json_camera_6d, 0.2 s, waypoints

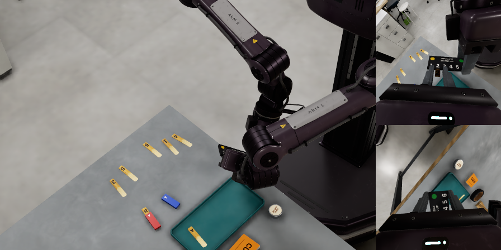R 178 84 1627, -17 87 47, 7 49 -87, 49. L 114 84 1576, -21 -11 97, 93 30 24, 21. Camera 1437, -6 -61 -79
{"right": {"position": [0.178, 0.084, 1.627], "rotation": [0.983, 0.112, 0.142, 0.071, 0.485, -0.871], "gripper": 0.049}, "left": {"position": [0.114, 0.084, 1.576], "rotation": [0.312, -0.949, -0.034, 0.925, 0.296, 0.237], "gripper": 0.021}}

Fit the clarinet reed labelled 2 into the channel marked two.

{"right": {"position": [0.177, 0.084, 1.627], "rotation": [0.983, 0.112, 0.143, 0.071, 0.485, -0.871], "gripper": 0.038}, "left": {"position": [0.120, 0.082, 1.558], "rotation": [0.313, -0.949, -0.035, 0.925, 0.297, 0.236], "gripper": 0.021}}
